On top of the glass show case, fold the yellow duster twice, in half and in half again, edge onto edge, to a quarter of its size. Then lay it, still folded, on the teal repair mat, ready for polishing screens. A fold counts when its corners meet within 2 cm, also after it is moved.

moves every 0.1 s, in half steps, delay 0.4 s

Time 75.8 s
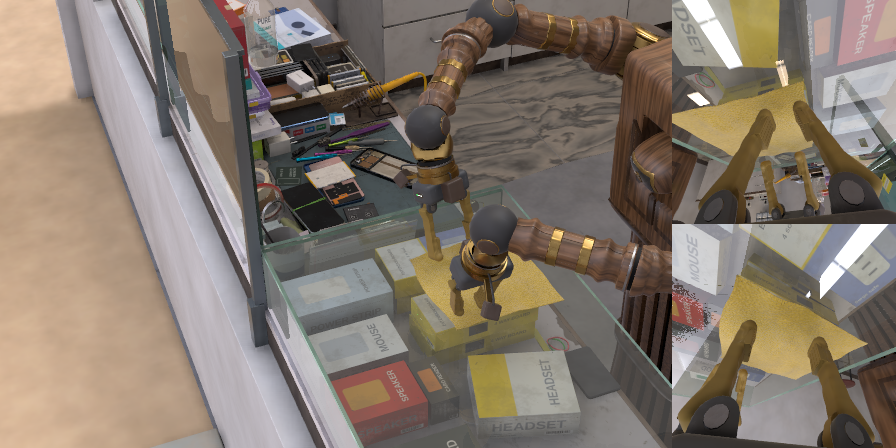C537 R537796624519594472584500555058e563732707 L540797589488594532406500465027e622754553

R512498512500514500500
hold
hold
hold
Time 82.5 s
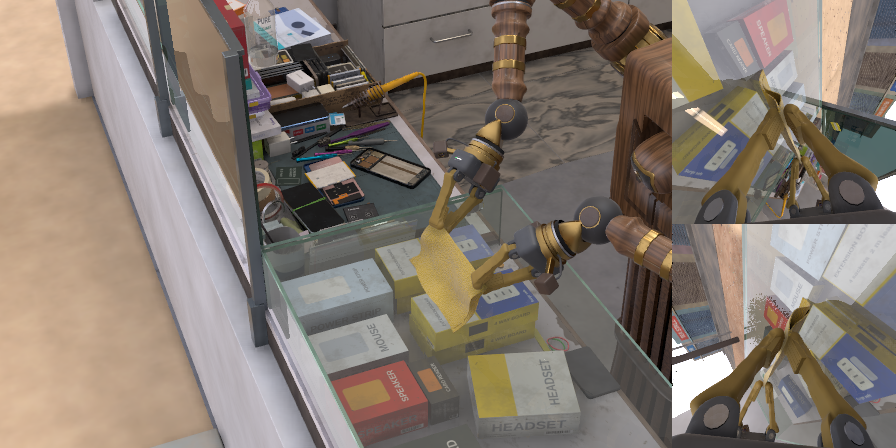C537 R530788625443560444560577522002e577707715 L543787588420559508441422479003e648758536

L519522509
R512508502
R506502501
hold
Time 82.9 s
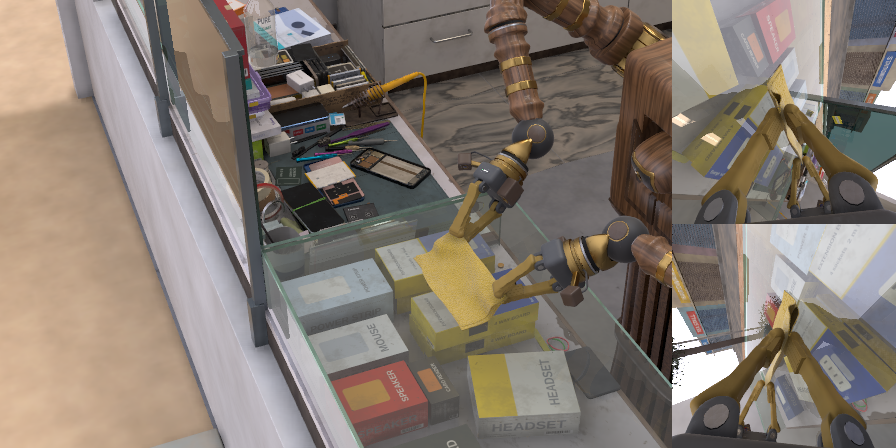C537 R538795628436550442550585518002e570716717 L551795591414550506450415483003e653765534

hold
hold
L504498501
R504498503498500500513 L506498501500500500513
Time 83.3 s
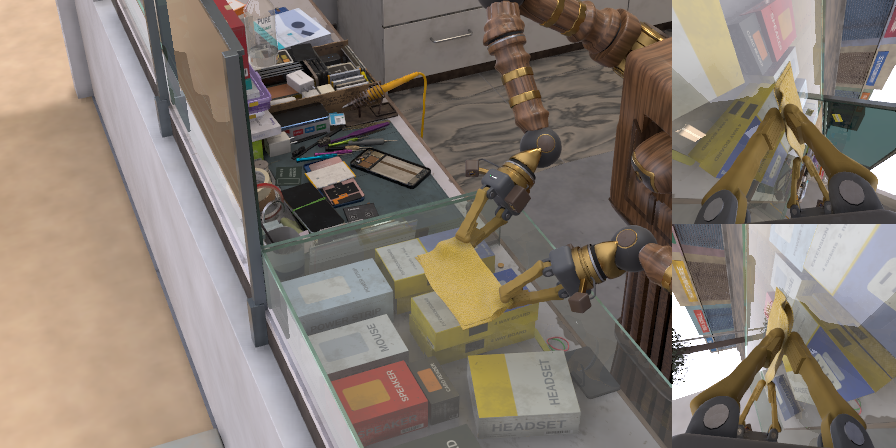C537 R540798628435547441547587517002e568719715 L553798592412547505453413483003e654768534

R507496505 L508494501
R515492509500500500525 L515492505500500500524
R527486511 L525488508
R540486515503500496500 L538486515501500496500
R550478519504500489500 L548480518504500489500
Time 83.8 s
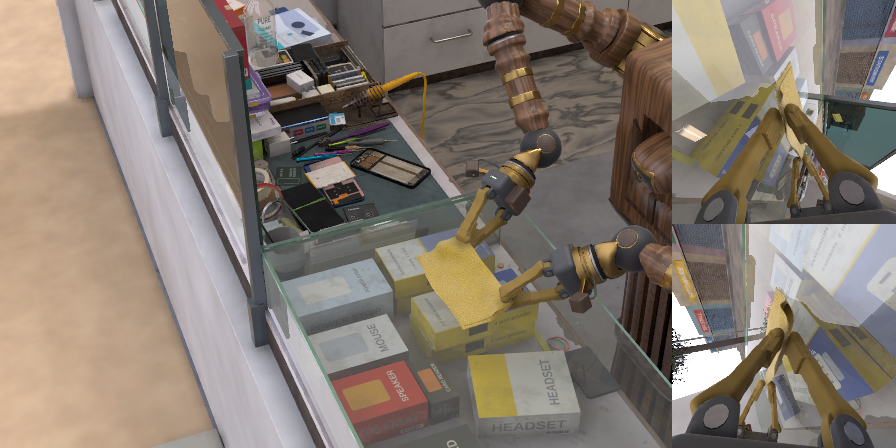C537 R540798628435547441547587517007e568719715 L553798592412547505453413483010e654767534

R545470520508500479522 L545470520508500477514
R527460521511498471500 L529462519512500466500
R505452521512498466500 L505456517515500458518
R480452523510498463500 L484456520518500452500e436452520
